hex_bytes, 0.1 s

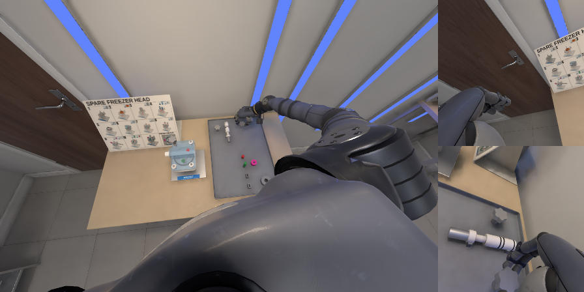R 139 720 529, 0 100 0, -94 0 35, 27, tips 15 26 124, 23 68 126, 6 67 125, -10 41 57, -21 40 52. L -569 255 39, 0 100 0, 48 0 -88, 96, tips 15 12 123, 21 -106 124, 4 -106 125, -13 -107 122, -28 -104 102. Base. Head -29 62. Camera 791, 0 89 46, 100 0 0

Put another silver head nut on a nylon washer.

89C8497378017FD7C1E04800800800800800800800800800800800800800800800800800800800800800000800800800800800800800800800800800800800800800800800800800800
